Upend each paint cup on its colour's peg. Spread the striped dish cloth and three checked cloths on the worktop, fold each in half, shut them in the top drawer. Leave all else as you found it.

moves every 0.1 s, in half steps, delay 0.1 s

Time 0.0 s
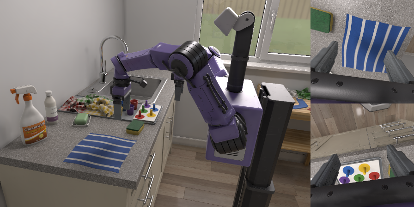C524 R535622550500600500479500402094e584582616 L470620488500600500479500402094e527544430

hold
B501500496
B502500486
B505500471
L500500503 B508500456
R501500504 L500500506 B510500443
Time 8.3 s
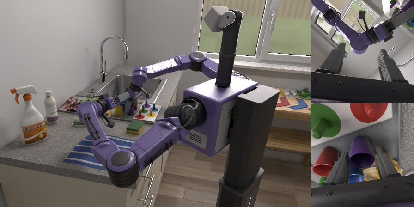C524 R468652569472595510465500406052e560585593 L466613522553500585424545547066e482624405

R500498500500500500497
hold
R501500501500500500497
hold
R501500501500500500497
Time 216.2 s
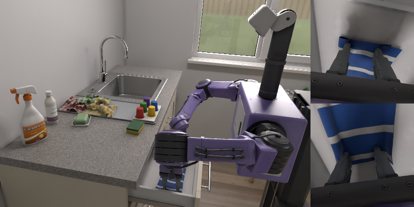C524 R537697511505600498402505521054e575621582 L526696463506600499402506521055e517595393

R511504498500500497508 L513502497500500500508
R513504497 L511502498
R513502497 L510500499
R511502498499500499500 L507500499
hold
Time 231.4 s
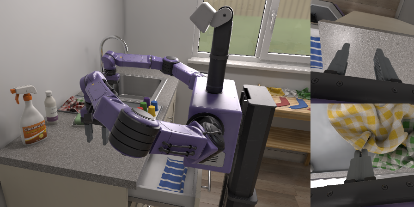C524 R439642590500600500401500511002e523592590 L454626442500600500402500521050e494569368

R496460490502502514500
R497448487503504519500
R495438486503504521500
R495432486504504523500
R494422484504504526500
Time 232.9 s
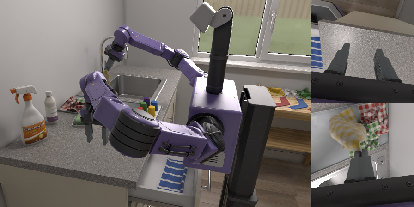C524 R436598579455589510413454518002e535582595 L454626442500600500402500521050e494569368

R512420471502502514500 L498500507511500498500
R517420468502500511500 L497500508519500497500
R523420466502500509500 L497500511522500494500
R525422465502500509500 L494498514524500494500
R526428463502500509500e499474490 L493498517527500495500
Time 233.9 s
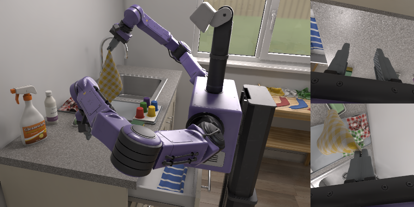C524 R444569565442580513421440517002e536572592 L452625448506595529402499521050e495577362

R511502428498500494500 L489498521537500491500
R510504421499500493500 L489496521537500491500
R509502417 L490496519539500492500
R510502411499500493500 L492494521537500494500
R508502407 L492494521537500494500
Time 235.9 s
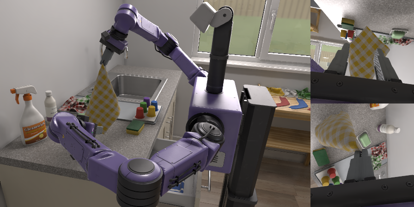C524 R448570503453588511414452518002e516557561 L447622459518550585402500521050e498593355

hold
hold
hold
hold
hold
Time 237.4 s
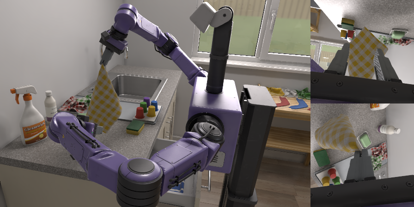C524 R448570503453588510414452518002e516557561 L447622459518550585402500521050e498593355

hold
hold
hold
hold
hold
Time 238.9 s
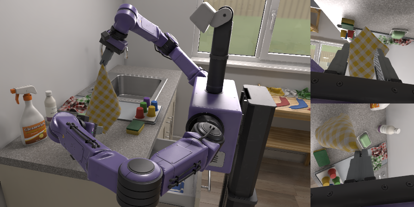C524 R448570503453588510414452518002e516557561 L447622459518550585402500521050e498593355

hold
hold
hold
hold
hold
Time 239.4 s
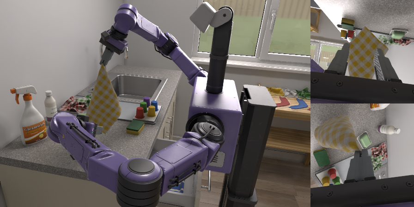C524 R448570503453588510414452518002e516557561 L447622459518550585402500521050e498593355

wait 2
R501500501494506500500
R501500501490514498500
R503500503487520498500
R503500503485524498500
R503498503485526498500
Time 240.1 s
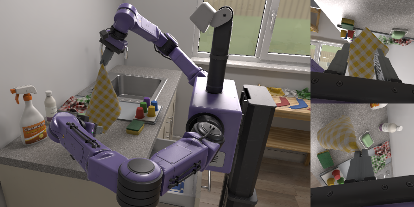C524 R449570503455589509415454527002e516558561 L447622459518550585402500521050e498593355

R504498504482528498500
R502498506480528496500
R502498506479530497500
R502498506479532497500
R504498507478534496500e491516508
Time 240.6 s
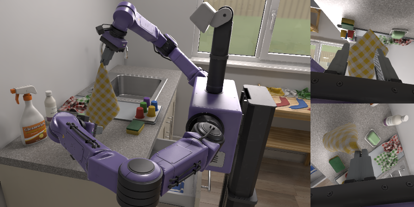C524 R449570504458591506422461549002e515559562 L447622459518550585402500521050e498593355

R504500507476536497500 Le501506499
R504500507476538497500
R504500507475538496500
R504496507475538496500 L500500500
R504496507475540496500
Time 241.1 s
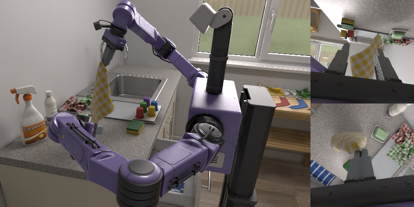C524 R450570506461592501438473574002e514562563 L447622459518550585402500521050e498594355

R504498507475540496500
R504498507473540497500
R502498509473540497500
R502498509472540496500
R502498509472542496500
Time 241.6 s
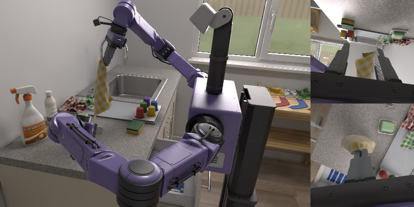C524 R451569507463593494461491592002e513566565 L447622459518550585402500521050e498594355

R504498507472542496500
R502496506475542496500
R502496506475540496500
R502498506475540496500
R502498506475538496500
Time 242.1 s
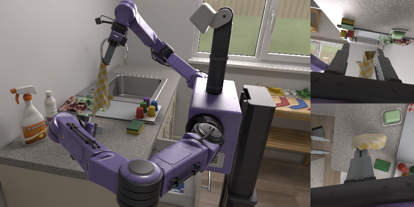C524 R451569509463592487490510599002e512569568 L447622459518550585402500521050e498594355

R501498507475538496500
R501496507475538496500
R501498507475536496500
R502498506478536493500
R502500506478534490500
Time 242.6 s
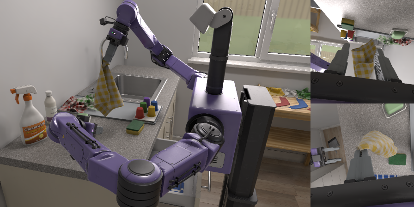C524 R451568510461590480517528594002e511574570 L447622459518550585402500521050e498594355

R504500504478534485500e501504507
R504500504478532485500
R505500506477534483500
R505500506477534483500
R504500507477534483500e505502509
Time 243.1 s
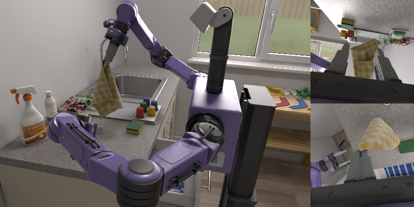C524 R452568511465590475542539582002e511576572 L447622459518550585402500521050e498593355

R502498506477534483500
R502498506476534482500
R504498504476536482500e502508509
R504500504476536482500
R504500504477536483500
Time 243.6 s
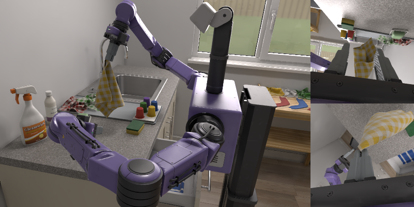C524 R453568512469589468566545561002e511577573 L447622459518550585402500521050e498593355

R504498504477534483500e504510510
R502498506477534483500
R502498506477534483500e506508513
R501498504477534483500
R503498503477532483500e510504515
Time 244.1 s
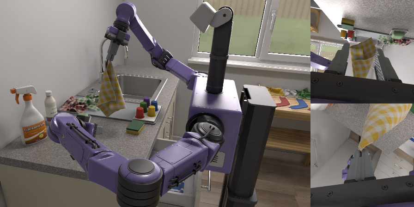C524 R453568513471587460583544534002e512580575 L447622459518550585402500521050e498593355

R501498504477532483500
R501498504478532485500
R501498504478530485500
R503498503481528485500e505512512
R501498504481528485500
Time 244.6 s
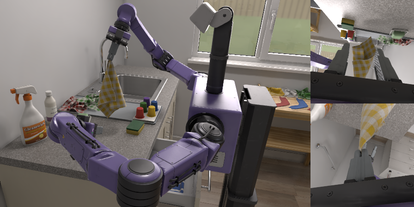C524 R454568514471583453593537507002e513582578 L447622459518550585402500521050e498593355

R501498504482526486500
R503498503484526488500e508508512
R500498503485524489500e512504513
R500498503485522489500
R500498503485520489500
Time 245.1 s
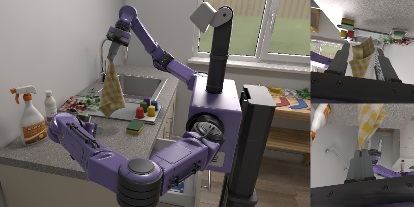C524 R454567515469580449595528486002e514584580 L447622459518550585402500521050e498593355

R501498501486518491500e509502510
hold
hold
hold
hold
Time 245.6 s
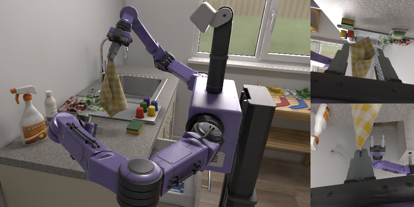C524 R454567515468578446594522475002e516584582 L447622459518550585402500521050e498593355

hold
hold
hold
hold
hold
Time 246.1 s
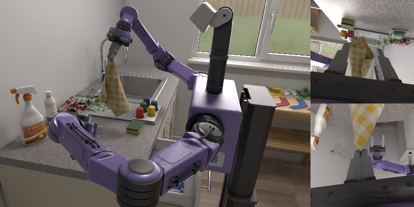C524 R454567515468578446594522475002e516584582 L447622459518550585402500521050e498593355

hold
hold
hold
hold
hold
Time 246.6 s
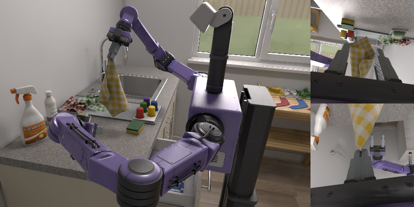C524 R454567515468578446594522475002e516584582 L447622459518550585402500521050e498593355

hold
hold
hold
hold
hold
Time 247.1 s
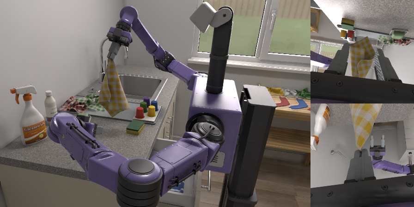C524 R454567515468578446594522475002e516584582 L447622459518550585402500521050e498593355

hold
hold
hold
hold
hold
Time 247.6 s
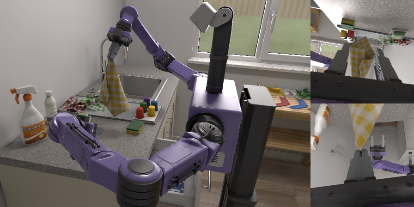C524 R454567515468578446594522475002e516584582 L447622459518550585402500521050e498593355

hold
hold
hold
hold
hold
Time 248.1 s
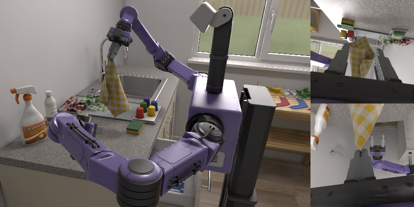C524 R454567515468578446594522475002e516584582 L447622459518550585402500521050e498593355

hold
hold
hold
hold
hold
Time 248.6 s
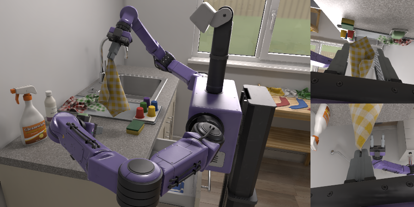C524 R454567515468578446594522475002e516584582 L447622459518550585402500521050e498593355

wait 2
L502494511504500499482
L504490526507500499500
L506482543511500498500
L507478553513500497500
L507474566516500497500
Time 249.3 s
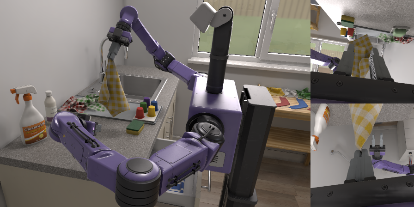C524 R454567515468578446594522475002e516584582 L447621462519547586402500521032e496593356

L507472571516500497500e469504528
L508468578519500497500e469508528
L508466581519500497500
R500500500 L508466581520498496500
L508468578519498497500
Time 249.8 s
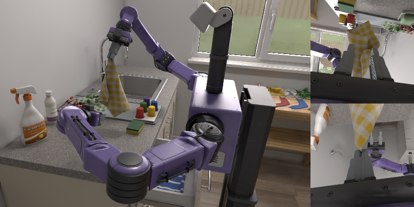C524 R454567515468578446594522475002e516584582 L449615477520537591402500522032e490594361

L508470573517498495500
L507472566516500497500
L507476556513500497500
L504480544511500498500
L503488527509500498500
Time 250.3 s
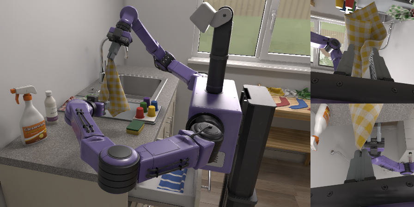C524 R454567515468578446594522475002e516584582 L450609492521525595402500521032e484594369

hold
hold
hold
hold
hold
L502502509
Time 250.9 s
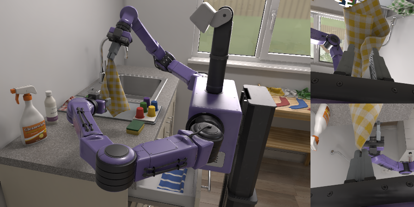C524 R454567515468578446594522475002e516584582 L451607495521521595402500521032e482595371

L505504517
L507508529499500501500
L508508536
L507508542
L507508542
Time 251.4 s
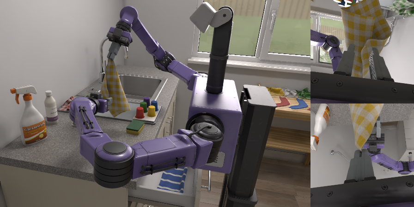C524 R454567515468578446594522475002e516584582 L452608500521522595402500521032e481595373

L506508537
L507508532
hold
hold
hold
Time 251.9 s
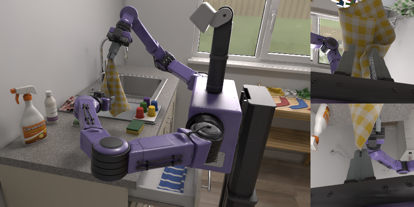C524 R454567515468578446594522475002e516584582 L453610506521522595402500521032e478595378

L500500500500500500482
hold
hold
hold
L500500500500500500486
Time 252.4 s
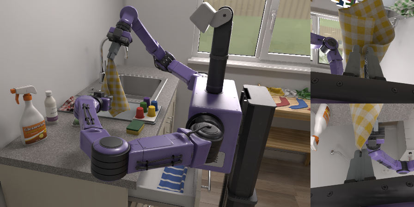C524 R454567515468578446594522475002e516584582 L453610507521522595402500521014e478595378

hold
hold
hold
hold
hold
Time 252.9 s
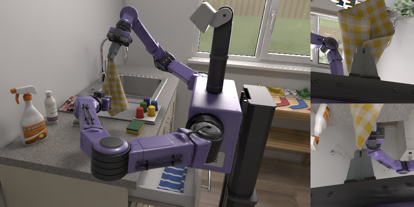C524 R454567515468578446594522475002e516584582 L453610507521522595402500521002e478595379

hold
hold
hold
hold
hold
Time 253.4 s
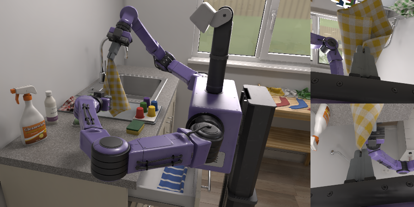C524 R454567515468578446594522475002e516584582 L453610507521522595402500521002e478595379

hold
hold
hold
hold
hold
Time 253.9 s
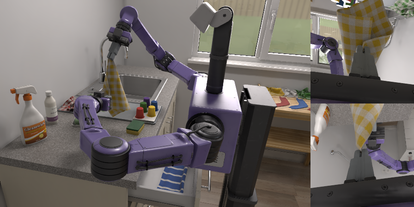C524 R454567515468578446594522475002e516584582 L453610507521522595402500521002e478595379

hold
hold
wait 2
R499504499 L496498490496498501500
R497508497 L491498478491498502500
R495512494 L487498464487500503500
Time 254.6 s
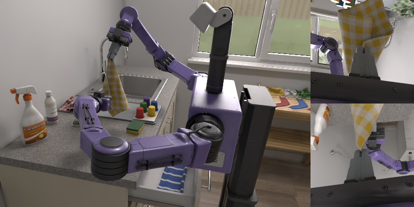C524 R454567515468578446594522475002e516584582 L453610506520523595402500521002e478595378

R493514493 L483498451484500503500
R489518491503500500500 L478498442483500505500
R488522489 L474498435480500504500
R488524489 L473498430478500506500
R487526488501498501500 L472496426477500504500
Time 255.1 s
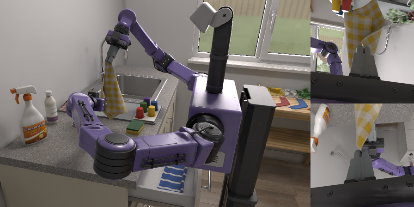C524 R452571513468579447594522475002e515586582 L448610495519534592402499521002e481589374

R487528488 L473496428477500504500
R485530486501498501500 L472494429477500504500
R485530486 L473494433477500504500
R484530488 L475492439476500506500e512486489
R484532488503498500500 L478488448477500510500e512482492
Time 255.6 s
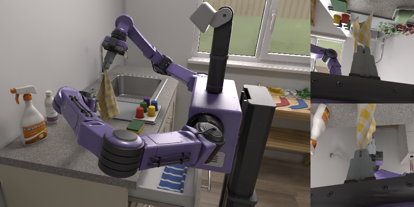C524 R449577511468579447595523477002e514589581 L442609480518549585402500521002e486584369

R484532488 L479480455478498514500
R485530486 L480472459478498517500
R485530486501500501500 L480466459478496520500
R485530486501500501500 L480460462479498521500
R487528488 L480458462477496523500
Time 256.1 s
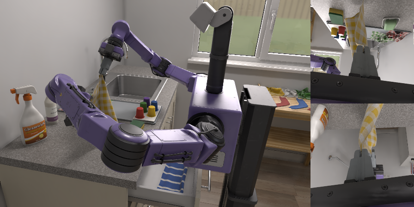C524 R445583508468579448595523478002e512592580 L438604471510564577402492520002e489579368

R487526488501498501500 L479456465478496520500
R488524489 L479454465478496520500
R489522491503498500500 L482458468479498519500
R491518492 L483460472480498520500
R492516494501500501495 L486468475483498517500
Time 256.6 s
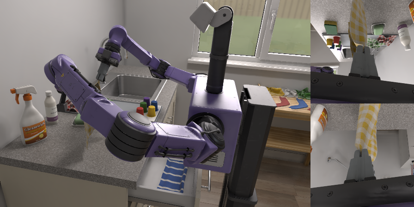C524 R443589505468580449595524479002e511594579 L434595464499575566404481520002e491572369

R493512495501500501500 L488474481486498515500
R496508498 L494484487490498509500
L496490493
hold
hold
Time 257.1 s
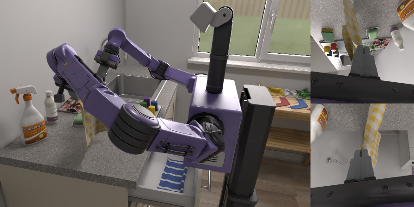C524 R441591504468580449595525479002e510595578 L432591461492580559405475521002e493568370

hold
hold
hold
hold
hold
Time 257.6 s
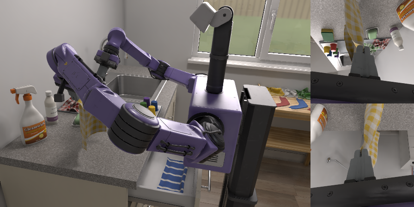C524 R441591504468580449595525479002e510595578 L432591461492580559405475521002e493568370

hold
hold
hold
hold
hold
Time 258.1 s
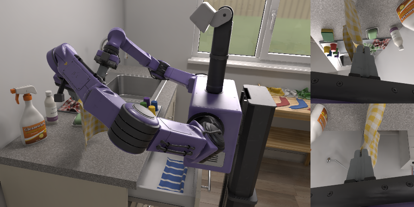C524 R441591504468580449595525479002e510595578 L432591461492580559405475521002e493568370

hold
hold
hold
hold
hold
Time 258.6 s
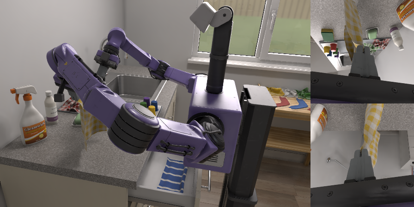C524 R441591504468580449595525479002e510595578 L432591461492580559405475521002e493568370

hold
hold
hold
hold
hold
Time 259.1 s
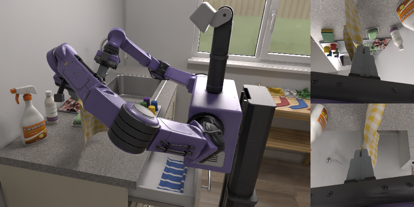C524 R441591504468580449595525479002e510595578 L432591461492580559405475521002e493568370

hold
hold
hold
hold
hold
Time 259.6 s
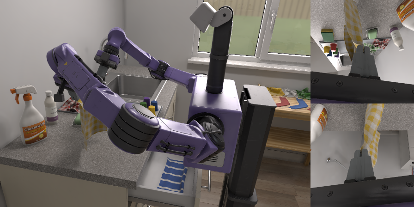C524 R441591504468580449595525479002e510595578 L432591461492580559405475521002e493568370

hold
hold
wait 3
R514502501500500494500 L512500495499500493500
R528504499499500487500 L526502490498500489500
R544506496500500479500 L543504486494500481500
